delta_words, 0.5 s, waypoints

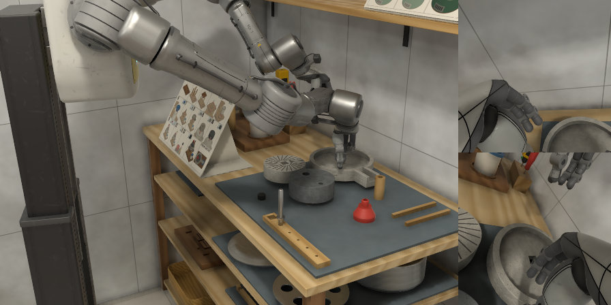R 312 633 1479, 0 100 0, 26 0 97, 37, tips 14 24 134, 26 77 136, 7 77 135, -11 44 71. L 283 511 1617, 20 96 -19, -61 -4 -79, 37, tips 14 -24 134, 26 -77 135, 6 -77 135, -11 -43 72. Base. Camera 1520, -1 37 93, 100 3 0

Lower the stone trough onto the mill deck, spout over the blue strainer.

R down 2 near 1 close 1t500500500i500500500m500500500r500500499 L right 83 down 110 away 34 tipaway 1 ccw 12 tipright 2 open 1t500501500i500500500m500500500r500500500 B500500500
